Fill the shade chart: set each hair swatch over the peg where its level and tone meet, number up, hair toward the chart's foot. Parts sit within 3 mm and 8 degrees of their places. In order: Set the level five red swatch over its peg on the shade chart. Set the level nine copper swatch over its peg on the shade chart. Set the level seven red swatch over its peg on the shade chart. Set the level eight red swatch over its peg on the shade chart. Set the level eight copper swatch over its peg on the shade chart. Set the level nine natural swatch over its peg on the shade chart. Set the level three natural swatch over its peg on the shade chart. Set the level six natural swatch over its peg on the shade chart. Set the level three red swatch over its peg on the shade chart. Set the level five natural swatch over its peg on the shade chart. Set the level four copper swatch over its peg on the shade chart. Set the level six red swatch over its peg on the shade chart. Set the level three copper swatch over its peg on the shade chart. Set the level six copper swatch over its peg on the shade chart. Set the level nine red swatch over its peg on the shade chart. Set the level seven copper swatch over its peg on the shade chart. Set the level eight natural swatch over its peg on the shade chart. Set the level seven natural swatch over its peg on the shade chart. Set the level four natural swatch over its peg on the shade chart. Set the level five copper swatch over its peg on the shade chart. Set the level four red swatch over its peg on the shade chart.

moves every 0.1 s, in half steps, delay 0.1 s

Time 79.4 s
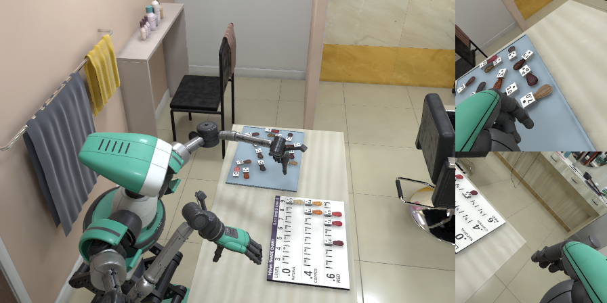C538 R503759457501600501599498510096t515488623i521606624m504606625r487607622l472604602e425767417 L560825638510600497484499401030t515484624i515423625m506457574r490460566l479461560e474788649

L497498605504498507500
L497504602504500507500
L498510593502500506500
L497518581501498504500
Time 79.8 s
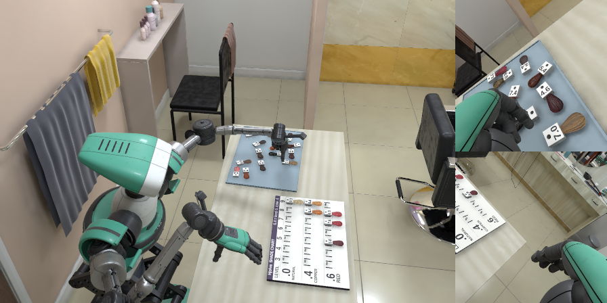C538 R503759457502600501599498510096t515488623i521606624m504606625r487607622l472604602e425767417 L559825661504600499485499401030t515484624i515423625m506457574r490460566l479461560e470787652

L497524565503498503500
L499522545503500503500
L499518530
L500510516
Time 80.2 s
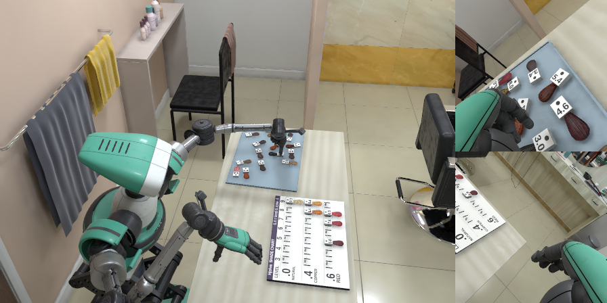C538 R503759457501600501599498510096t515488623i521606624m504606625r487607622l472604602e425767417 L559829675500600499485499401030t515484624i515423625m506457574r490460566l479461560e469788652

L499504508
hold
hold
hold
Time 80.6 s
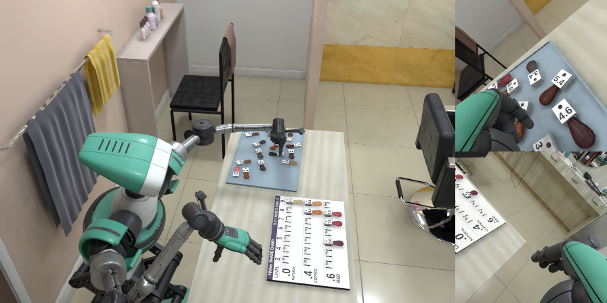C538 R503759457501600501599498510096t515488623i521606624m504606625r487607622l472604602e425767417 L559831678500600500485500401030t515484624i515423625m506457574r490460566l479461560e469788652

L499516498500496500500t500495500i500505500
L499530498500494500500
L499528498i500505500
L498518501t500496500i500504500
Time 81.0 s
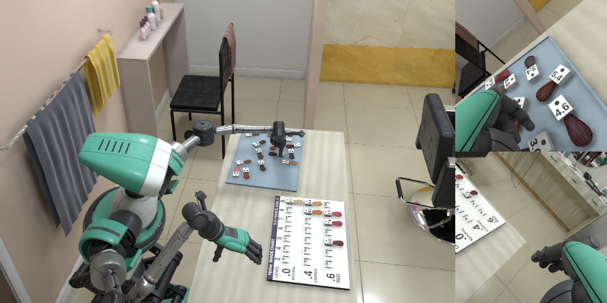C538 R503759457501600501599498510096t515488623i521606624m504606625r487607622l472604602e425767417 L559835678500600500488500401024t515480624i515427625m506457574r490460566l479461560e469789652

L498510501t500496500i500504500
Lt500496500i500504500
Lt500496500i500505500
Lt500496500i500505500
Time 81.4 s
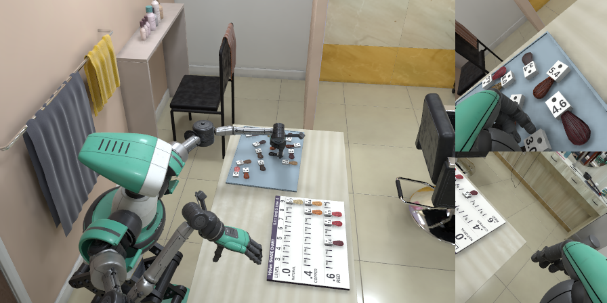C538 R503759457501600501599498510096t515488623i521606624m504606625r487607622l472604602e425767417 L558837678500600500488500401017t515476624i515431625m506457574r490460566l479461560e469789652

Lt500496500i500505500
Lt500495500i500505500
Lt500498499i500502499
L500496500t500494498i501506498m500500499r500500498l500499499
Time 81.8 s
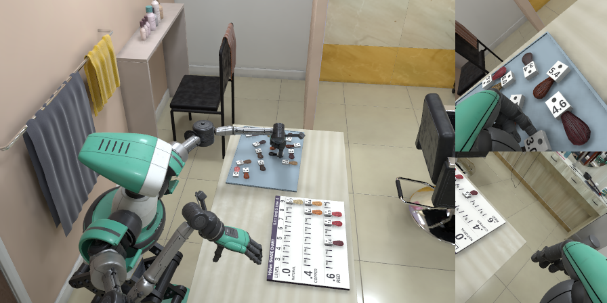C538 R503759457501600501599498510096t515488623i521606624m504606625r487607622l472604602e425767417 L558837678500600500488500401012t515473625i515435626m506457574r490460566l479461560e469789652

L500482500t501489497i502511497m500500497r500500497l500500497
L500466497t501487497i502512497l501500497
L498464486500508500500m500500497r500500497l501500497
L498474476500514500500i501512496m500500497r500500497l501499497
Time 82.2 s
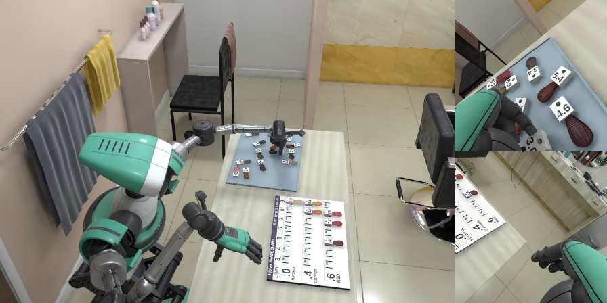C538 R503759457501600501599498510096t515488623i521606624m504606625r487607622l472604602e425767417 L559832677500600500487500401011t516472624i516436625m507456572r490460564l479461557e469789652

L497486481500510500500m500500497
L499494493m500500497r500500497l500500498
Lt501487497m500500497l500500498
Lm500500497r500500497l500500498
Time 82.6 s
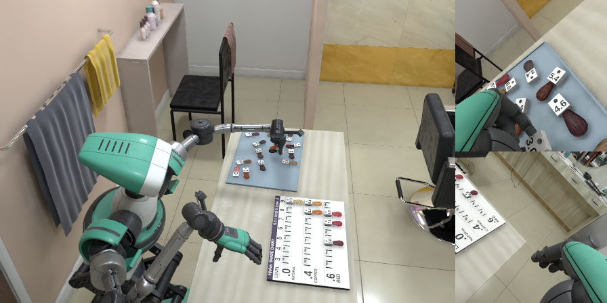C538 R503759457501600501599498510096t515488623i521606624m504606625r487607622l472604602e425767417 L558830674500600500481500402011t516472624i515436625m507456568r491460560l479460554e468788653

L499498496500504500500
L498486476500516500500m500500497r499499498l500499498
L497474453500526500500
L497474437500534500500
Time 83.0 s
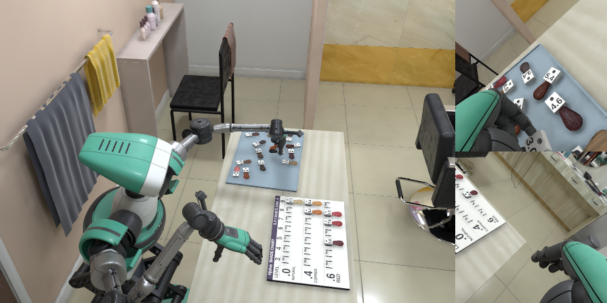C538 R503759457501600501599499510096t515488623i521606624m504606625r487607622l472604602e425767417 L558828671500600500473500404011t516472624i515436625m507456565r490459558l479460552e466788654

L496482436500538500500m500499498r500499499l500499499
L496490436498538501500
L497496434498536501500
L497500434498538501500r500498499
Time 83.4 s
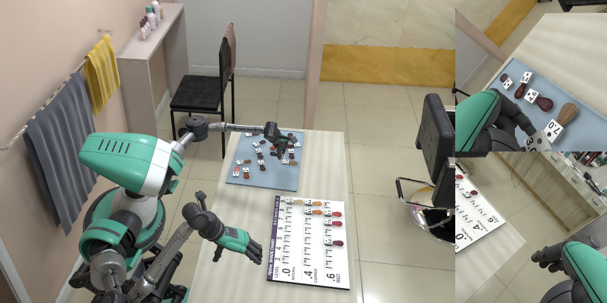C538 R503759457501600501599498510096t515488623i521606624m504606625r487607622l472604602e425767417 L557824656500600500448500415011t516472624i515436625m507455563r490458557l478459551e462786656

L496500436498538501500
L494500434499538498500
L496498436499538498500
L497498434498538501500
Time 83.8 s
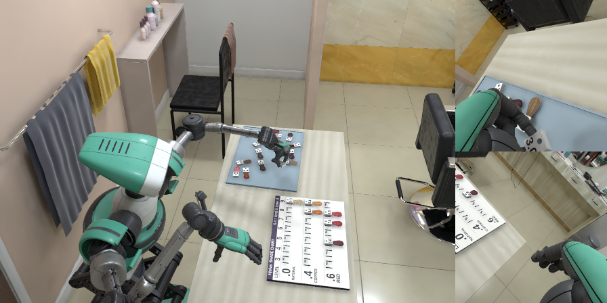C538 R503759457501600501599499510096t515488623i521606624m504606625r487607622l472604602e425767417 L556825642500600501426501433011t516472624i515436625m507455562r490457556l478458551e459785657

L497500434498536501500
L497500434497536500500
L496500436499538498500
L496500436500538500500
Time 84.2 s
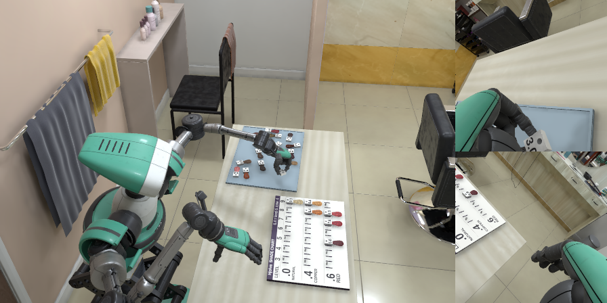C538 R503759457501600501599499510096t515488623i521606624m504606625r487607622l472604602e425767417 L555825628500600500410500456011t516472624i515436625m507455562r490457556l478458551e458785658

L496498436500538500500
L497498434498538501500
L497500434497536500500
L496500436497536500500
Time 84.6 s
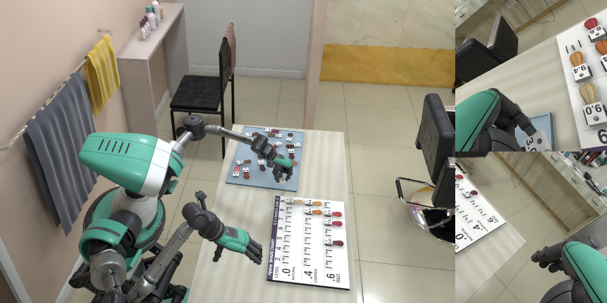C538 R503759457501600501599498510096t515488623i521606624m504606625r487607622l472604602e425767417 L554825613500600500401500483011t516472624i515436625m507455562r490457556l478458551e459785657

L496498436500538500500
L497498434500538500500
L497500434500538500500
L497500434497538500500e522502492
